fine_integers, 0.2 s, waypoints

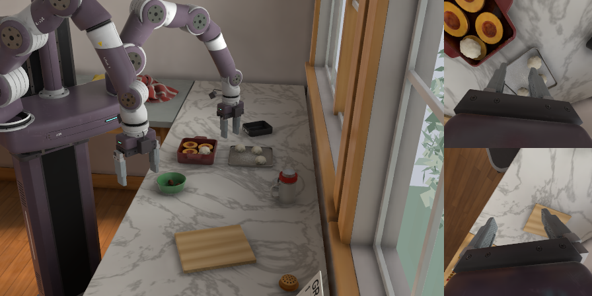R 349 23 220, 0 0 -100, 0 100 0, 94. L 128 591 95, 0 0 -100, 9 100 0, 47. Base. Camera 1317 -606 854, -64 63 -44, 69 72 1
34917,2280,21971,6,-31404,30,9400,12844,59101,9518,1351,31378,16,4720,0,0,0

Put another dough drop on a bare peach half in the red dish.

34911,2213,21965,1,-31401,35,9400,14136,63164,7601,1342,31355,138,4720,2,-24,-1
